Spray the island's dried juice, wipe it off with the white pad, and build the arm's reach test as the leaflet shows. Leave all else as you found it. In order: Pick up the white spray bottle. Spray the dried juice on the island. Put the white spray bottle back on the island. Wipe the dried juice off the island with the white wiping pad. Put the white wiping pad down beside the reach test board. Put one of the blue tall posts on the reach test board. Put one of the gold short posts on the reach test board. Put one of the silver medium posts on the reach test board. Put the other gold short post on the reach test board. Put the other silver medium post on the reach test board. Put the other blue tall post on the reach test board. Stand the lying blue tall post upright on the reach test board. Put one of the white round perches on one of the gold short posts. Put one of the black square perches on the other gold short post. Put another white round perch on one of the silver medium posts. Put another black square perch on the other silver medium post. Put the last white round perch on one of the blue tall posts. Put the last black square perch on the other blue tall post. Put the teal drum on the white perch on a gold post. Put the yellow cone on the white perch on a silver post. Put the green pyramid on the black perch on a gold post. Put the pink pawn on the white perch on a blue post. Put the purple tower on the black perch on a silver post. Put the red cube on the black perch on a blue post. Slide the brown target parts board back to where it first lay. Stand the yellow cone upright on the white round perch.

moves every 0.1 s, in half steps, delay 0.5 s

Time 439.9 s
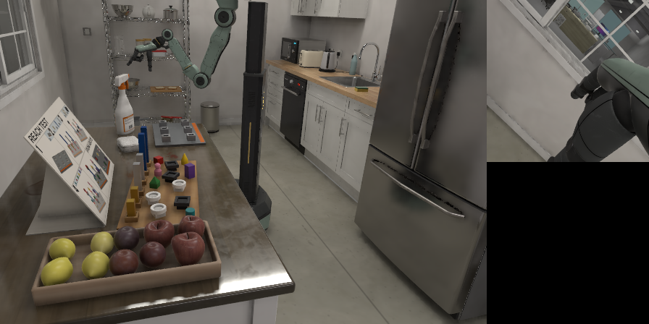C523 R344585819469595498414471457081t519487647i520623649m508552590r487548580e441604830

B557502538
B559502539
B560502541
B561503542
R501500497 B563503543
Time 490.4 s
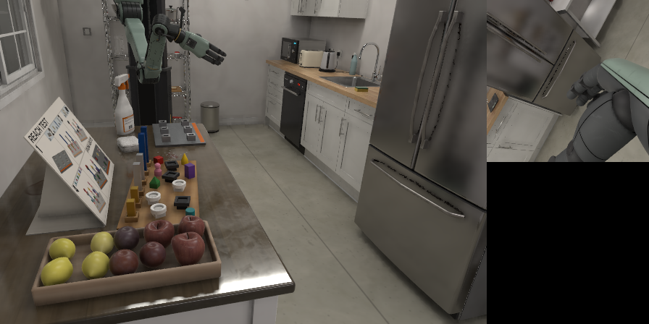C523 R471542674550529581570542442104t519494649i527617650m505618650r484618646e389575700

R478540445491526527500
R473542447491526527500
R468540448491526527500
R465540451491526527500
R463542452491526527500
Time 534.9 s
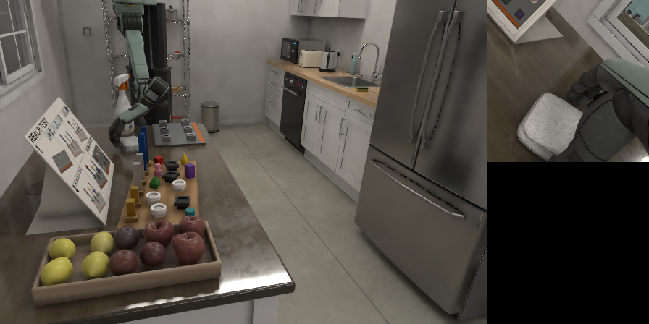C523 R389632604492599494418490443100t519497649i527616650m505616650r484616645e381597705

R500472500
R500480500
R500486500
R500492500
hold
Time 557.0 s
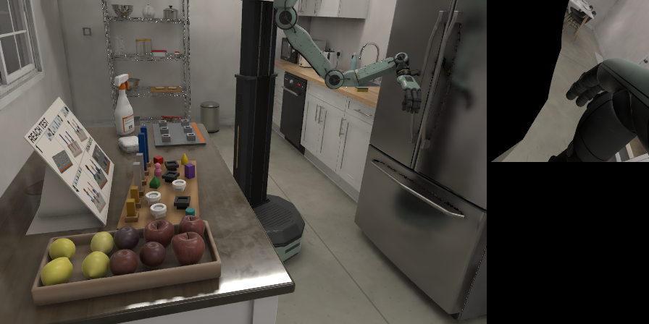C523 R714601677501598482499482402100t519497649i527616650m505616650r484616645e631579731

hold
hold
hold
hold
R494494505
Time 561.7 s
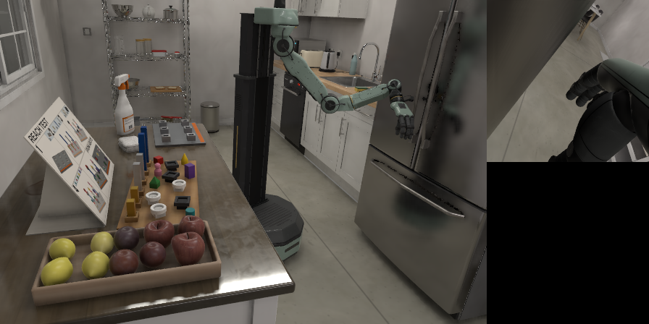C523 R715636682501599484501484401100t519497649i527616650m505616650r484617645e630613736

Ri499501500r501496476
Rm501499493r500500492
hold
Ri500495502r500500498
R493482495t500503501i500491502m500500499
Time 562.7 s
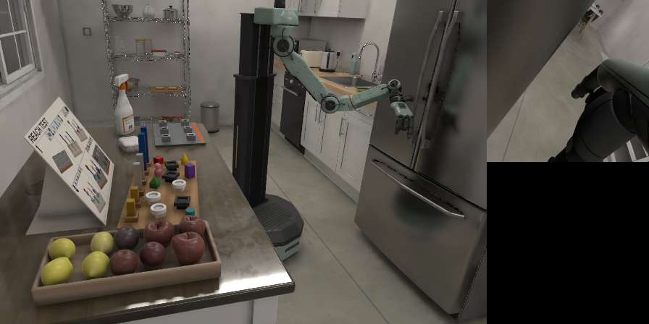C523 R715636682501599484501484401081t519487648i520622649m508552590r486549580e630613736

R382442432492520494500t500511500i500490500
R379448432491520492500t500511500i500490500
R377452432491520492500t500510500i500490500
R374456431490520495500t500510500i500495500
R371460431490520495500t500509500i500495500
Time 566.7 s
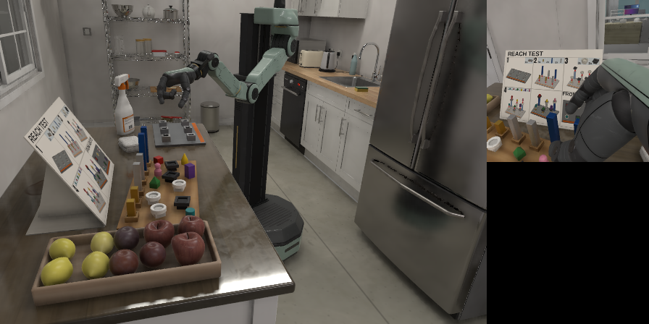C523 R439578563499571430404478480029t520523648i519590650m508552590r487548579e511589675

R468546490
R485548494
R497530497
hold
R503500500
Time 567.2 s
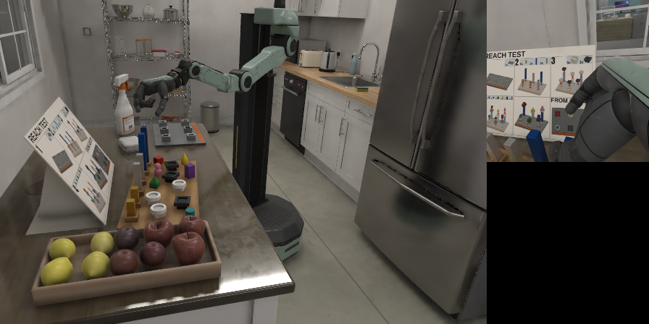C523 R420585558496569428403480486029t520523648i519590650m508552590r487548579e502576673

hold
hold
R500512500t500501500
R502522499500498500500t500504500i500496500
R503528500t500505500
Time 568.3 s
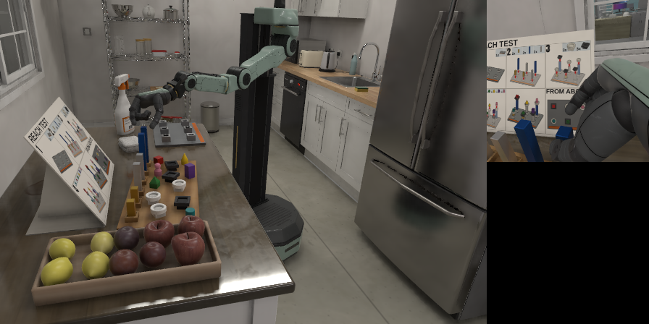C523 R417597557496568427403480487024t520526648i520587650m508552590r487548579e500573673

Rt500504500i500496500
Rt500504500i500496500
Rt500504500i500496500
Rt500504500i500496500
Rt500504500i501496500
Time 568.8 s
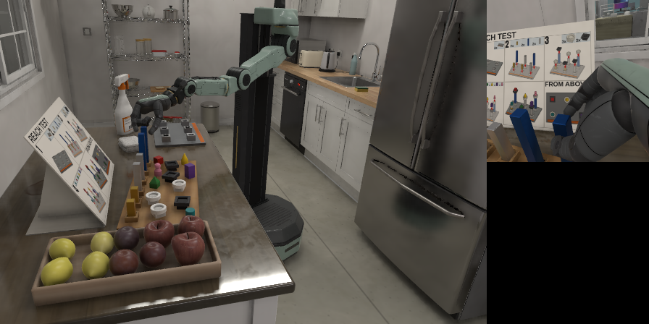C523 R417602557497568427403480486017t520531649i521582650m508552590r487548579e500573673

Rt500504500i501496500
Rt500502499i500498499
Rt501508497i501491497m500500497r500500498
Rt501515495i502485495m500499496r500500496
Rt502517495i503484495
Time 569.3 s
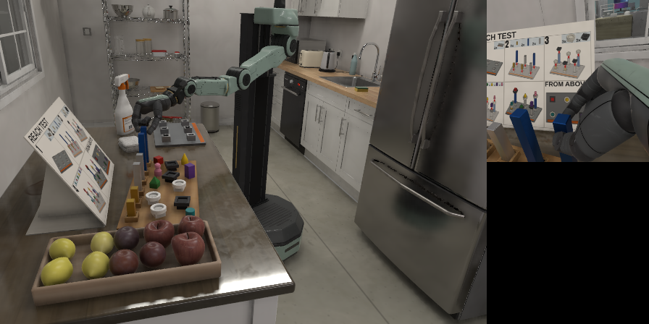C523 R417602557497568427403480486008t520536649i521576650m508552590r487548579e500573673

Rm500500496r500500496
Ri502485495m500500496r500500497
R500496503t501516495m500500496r500500497
Rm500500496r500501497
hold
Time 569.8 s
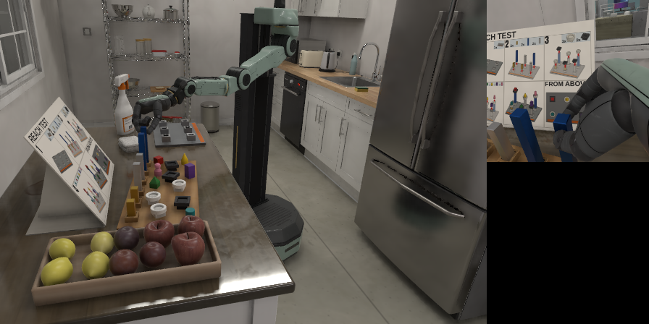C523 R417602557497568427403480486005t520538648i521573650m508552587r487549577e500573673

Rm500500496r500501497
hold
R500484500t502516495m500501497r500501497
R500462500
R501440510
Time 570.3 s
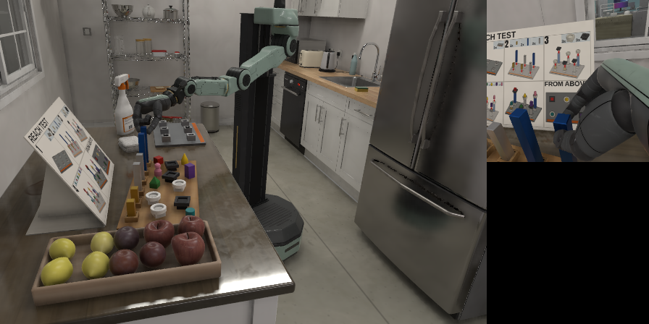C523 R417602557497568427403481486004t520539648i521573649m508552581r487549572e500573673

R502428524
R501434541
R503448556m500501499r500501500
R503460566500498500500
R502464574
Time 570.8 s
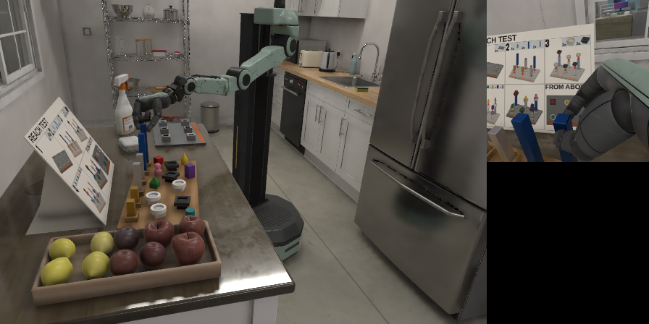C523 R416598557497568427403480486005t520539648i521573649m508553577r487550568e500573673

R503468584
R505476595500496497500
R504482601
R503490605500496497500
R504498607502494496500
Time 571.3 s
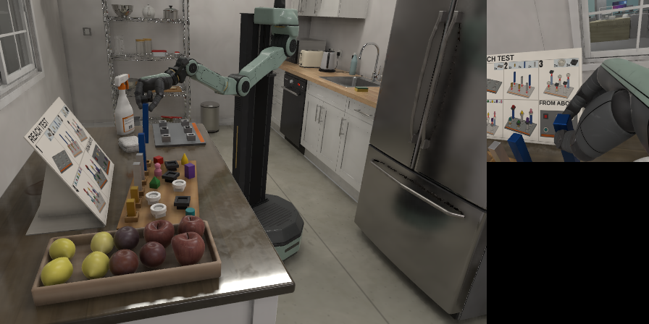C523 R417582569496568427403480486005t519539648i521573649m508554576r487551568e500583679

R504508607502494496500
R504518604502494496500
R505534595500492494500t504516495
R505550580
R503558556500496497500
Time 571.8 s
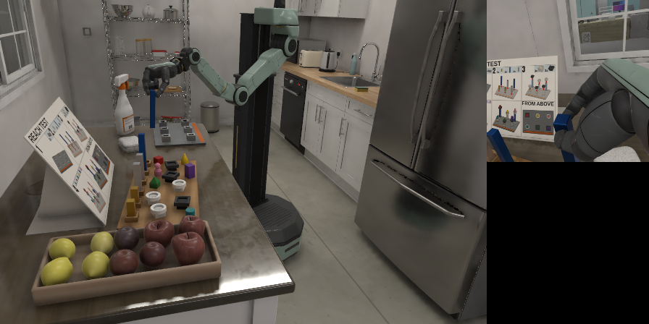C523 R418576595498568427403481485005t519539648i521573649m508554576r487551568e499597692

R501556526
R500540506502498499500
R500518500
hold
hold
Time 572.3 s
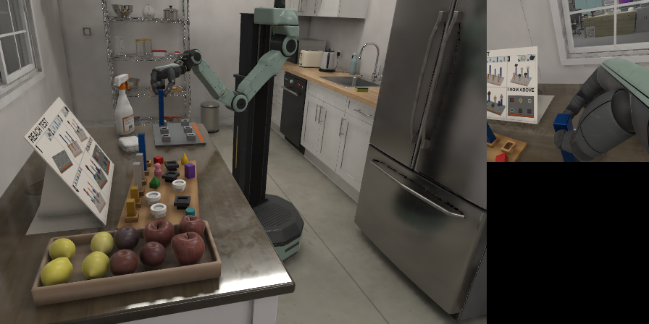C523 R420583622503568427403483480005t519539648i521573649m508554576r487551568e499610708

hold
R507500499502500499500
R514502498500500497500
R513502500
hold
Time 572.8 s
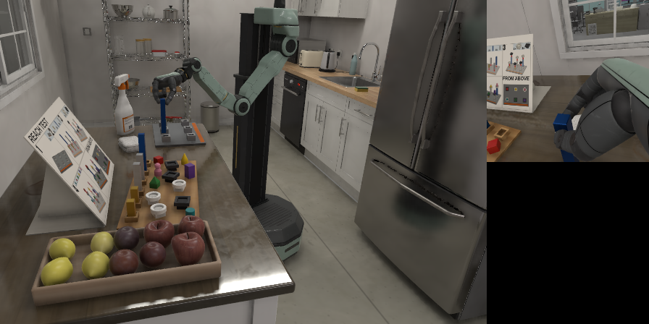C523 R420592625505568427404484479005t519539648i521573649m508554576r487551568e502615712

hold
hold
R500498500
R500498500t505516495
R502504499
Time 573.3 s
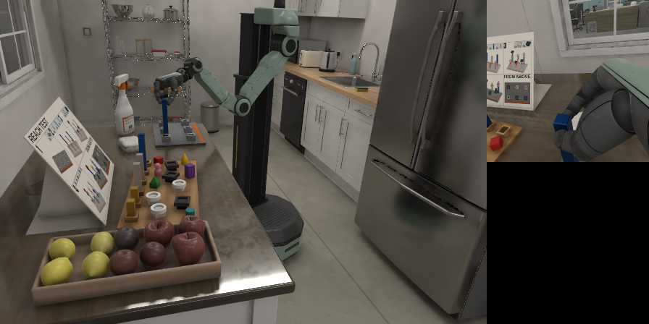C523 R422592625506568427403486479005t519539648i521573649m508554576r487551568e503615712

R502510499501500502500
R502516499
R500520500
R501522502
R501526502
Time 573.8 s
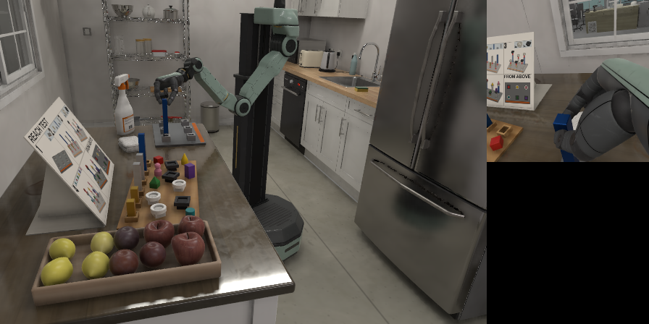C523 R422592625506568427403486479005t519539648i521573649m508554576r487551568e503615712

R502532499t499515496
R500534497
R500526497
Rt496513496
hold
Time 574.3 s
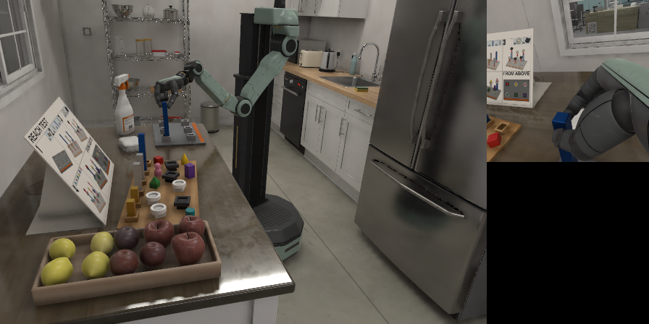C523 R422596625505569427404485479005t523540648i521573650m508554576r487551568e505617713

hold
R500498500
R500488500t496514496i503484495
R499480498
R500472500
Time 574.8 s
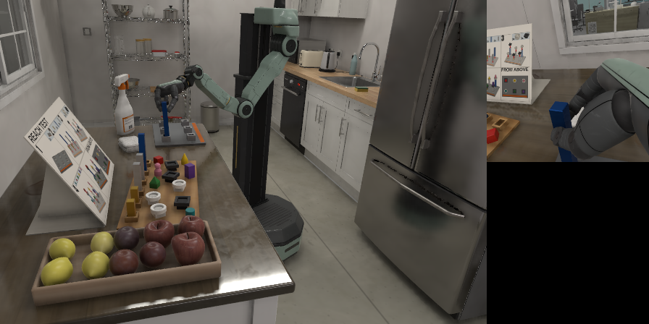C523 R423600625505568427403485479004t525540648i521573650m508554576r487551568e507619714

R501472502
R501476502
R500486500t503516495
hold
hold
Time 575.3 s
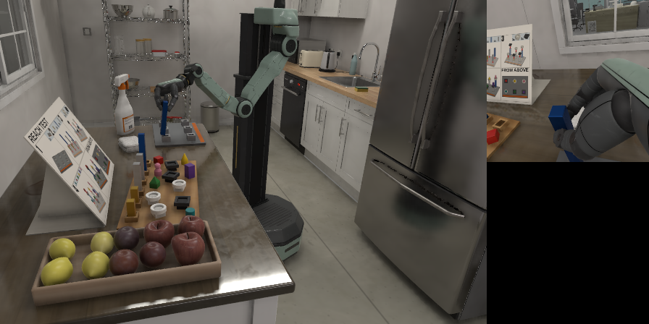C523 R422598624505569428403485479005t520539648i522573650m508554576r487551568e505618713

R501498502
R501494502
R501478502500504494500
R501464502502506487500
R498468501506508482500
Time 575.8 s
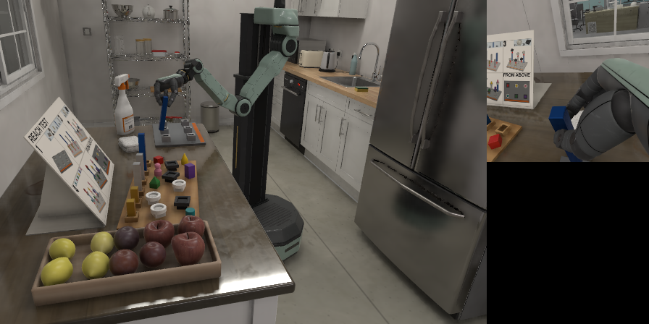C523 R422594625505569428403485479005t520539648i522573650m508554576r487551568e504616712

R498486501508512475500
R500510500506510479500
R498526501504504489500
R498520501
hold
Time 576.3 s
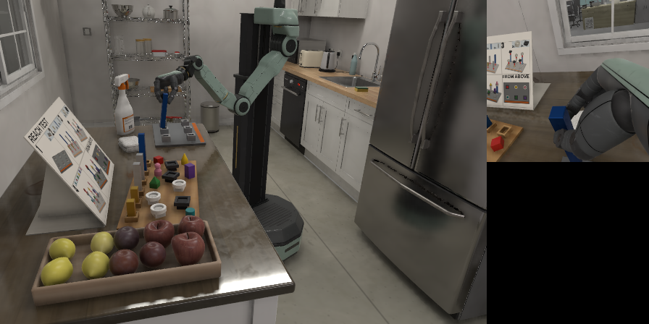C523 R423590625507569428402490481005t520539648i522573650m508554576r487551568e501613710

R501498502
hold
hold
hold
R500502500
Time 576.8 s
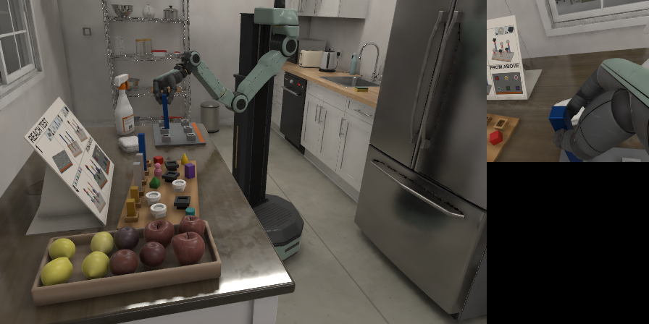C523 R422592625513571430401505487005t520539648i522573650m508554576r487551568e499610708

R500506500
R502508499
R502508499499502498500
R500514500
R500520500500500500500
R500522500
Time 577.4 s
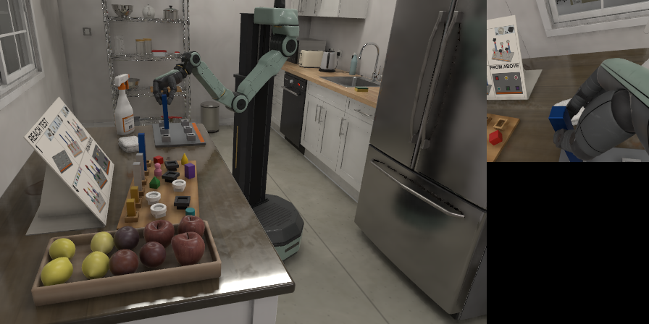C523 R422592625513571430401505487005t520539648i522573650m508554576r487551568e499610708

R501524502
R501522502t504516495i502486495
R500520500
R501514502
R501512502
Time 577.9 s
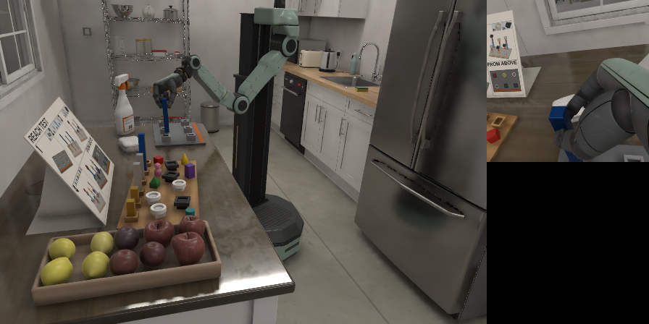C523 R422597624513570430401505488005t520539648i522573650m508554576r487551568e501612709

hold
hold
R502512499t500511497i501489497
R502512499t500504499i500496499
Rt500499500i500501500
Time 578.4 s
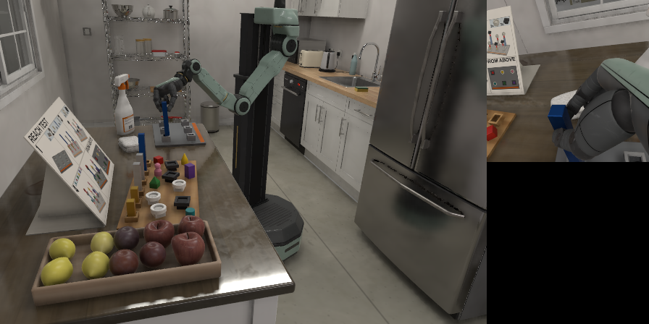C523 R423600625512570430401505488005t522540648i522573649m508554576r487551568e502614710

hold
Rt499499500
R500496500t500499500i500500499
R501476502t500497500i500502500
R500456500t499492500i499508500m500499504r500499503
R500450500t498489500i498511500m500498508r500497507
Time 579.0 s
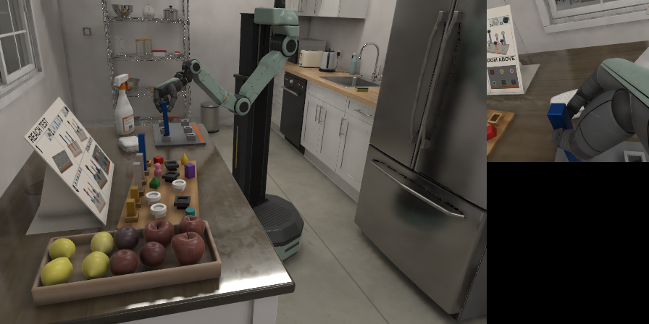C523 R422601625512570430401505488006t523539648i522574650m508554576r487551568e503614710

R500454500t498488500i498512500m500498509r500497508
R500472500t499490500i499510500m500500507r500499507
Rt499494500m500500506r500500505
hold
Rr500500502
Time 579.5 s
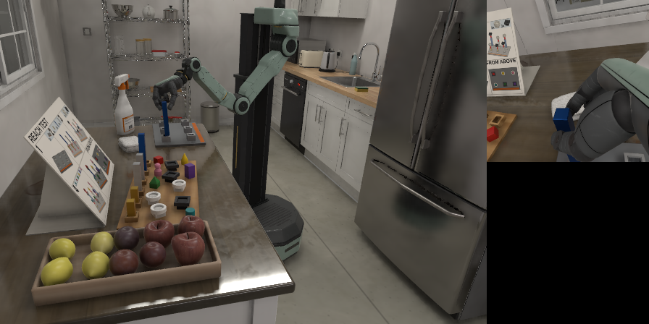C523 R422597625512570430401505488012t522534648i522578650m508554577r487551568e501612709

R501500502
hold
R500496500
R500488500i499500500e500488500
R500478500e501476502
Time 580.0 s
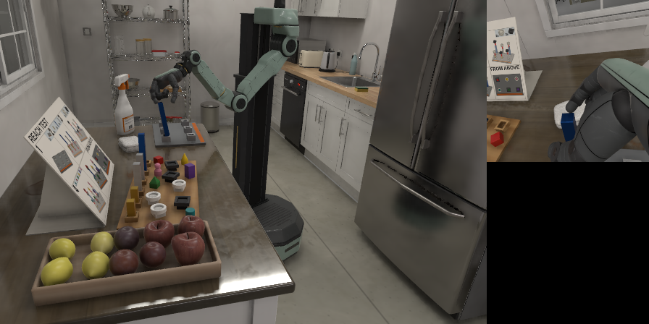C523 R422591624512570430401505488032t520521648i520593650m508552589r487549579e498609707

R501468502i500499500e501466502
R501458502e500460500
R500448500e497454497
R500448500e495452497
R500454500e499456498
R500458500e500458500
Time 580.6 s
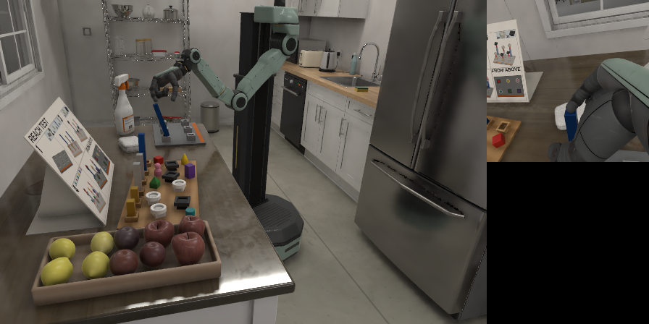C523 R422588624512570430401505488033t520520648i519593650m508552589r487549580e498606707

R500460500e500460500
R501462502e500462500
R501462502e500462500
R500460500e500460500
R502458499e500458500
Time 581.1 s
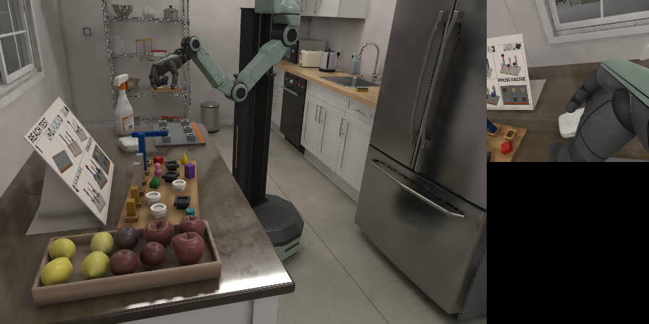C523 R422575625513570430401505488032t520520648i520592650m508552589r487549580e498594707

R502460499e500460500
R500462500e500462500
R500462500e500462500
R500462500e500462500
R501462502e501462502
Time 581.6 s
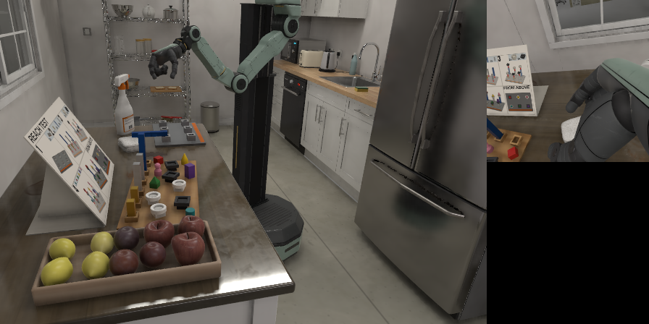C523 R422564625513570430401505488032t520520648i520592650m508552589r487549580e498583707

R501464502e501462502
R500468500e503464503
R500478500e504472502
hold
hold
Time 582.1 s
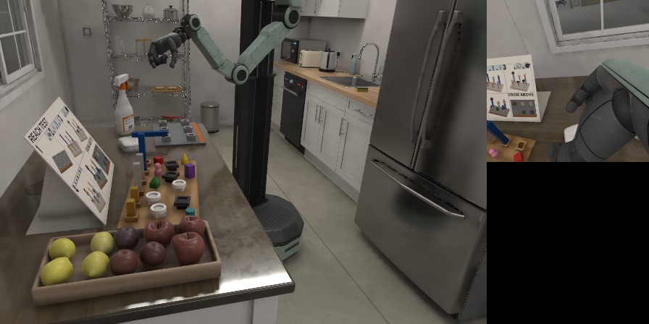C523 R422553624513570430401505488032t520520648i520592650m508552589r487549580e498572707

hold
R500496500
hold
hold
B502500498
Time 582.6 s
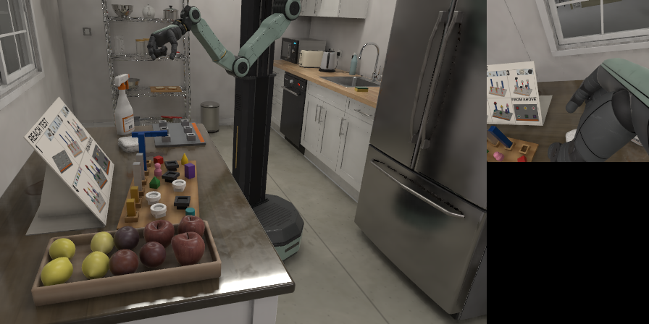C523 R422546625512570430401505488032t520520648i520592650m508552589r487549580e499564708

B506500493
B512500487
B517500483
B522500480
R501500499 B527500475
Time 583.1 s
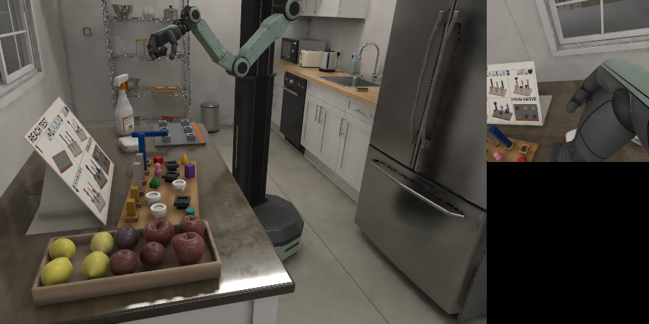C523 R422546625513570430401505488032t520520648i520592650m508552589r487549580e498564707

B533499469
B537499463
B540499459
R501500498 B544499454
B548499449
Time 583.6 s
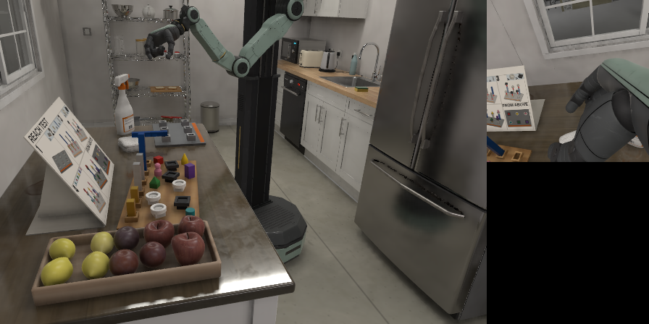C523 R418546628508570429400505495032t520520648i520592650m508552589r487549580e500564705

R500500500 B551498444
B553498440
B555497438
B557497435
B559497434
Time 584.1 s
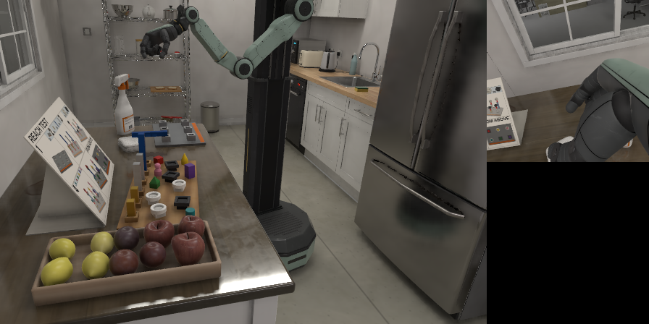C523 R410546634496570429401505511032t520520648i520592650m508552589r487549580e504564697

B559497433
B559496432
B559496432
B558496435
B557497436
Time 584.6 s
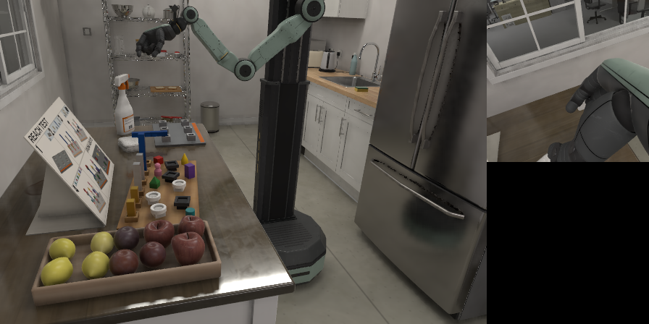C523 R401546645479570432406505534032t520520648i520592650m508552589r487549580e507564684

B556497438
B554497439
B551497442
B547497446
B544497450
